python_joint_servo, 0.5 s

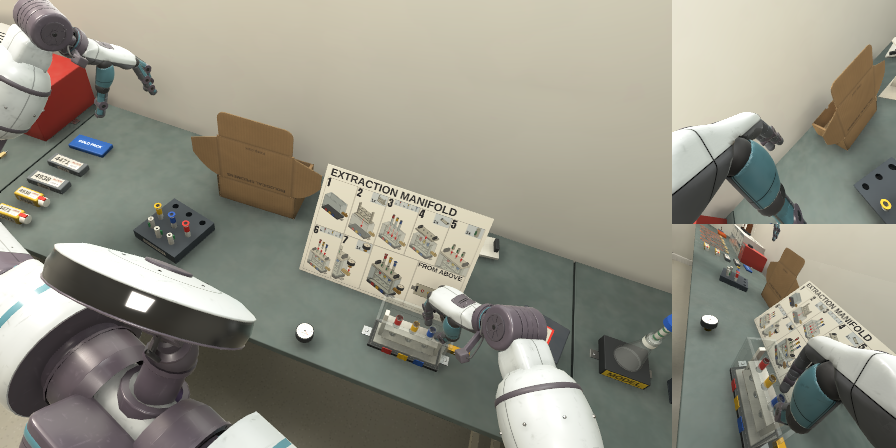R joints 122 74 -81 119 105 -56 -23, 646 -255 127, 5 5 -100, 44 89 7, 9, tips 22 37 152, 23 77 155, 9 56 79. L joints 34 77 46 107 82 -99 8, 548 638 321, 0 0 -100, -100 0 0, 119, tips 21 14 152, 30 -130 154, 6 -130 154. Torso joints 284. Camera 39 -313 1063, 56 33 -76, 61 -78 11
right.servo_j([2.122, 1.294, -1.413, 2.070, 1.833, -0.975, -0.406])
right.gripper.move(0.009)
right.move_thumb(0.022, 0.037, 0.152)
right.move_index(0.023, 0.077, 0.155)
right.move_middle(0.009, 0.056, 0.079)
left.servo_j([0.600, 1.346, 0.798, 1.870, 1.435, -1.729, 0.137])
left.gripper.move(0.119)
left.move_thumb(0.021, 0.014, 0.152)
left.move_index(0.030, -0.130, 0.154)
left.move_middle(0.006, -0.130, 0.154)
torso.move(0.284)

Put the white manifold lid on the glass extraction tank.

right.servo_j([2.196, 1.257, -1.403, 1.922, 1.894, -1.061, -0.399])
right.gripper.move(0.032)
right.move_thumb(0.021, 0.019, 0.153)
right.move_index(0.022, 0.095, 0.155)
right.move_middle(0.009, 0.053, 0.090)
left.servo_j([0.602, 1.349, 0.798, 1.868, 1.437, -1.728, 0.138])
torso.move(0.282)
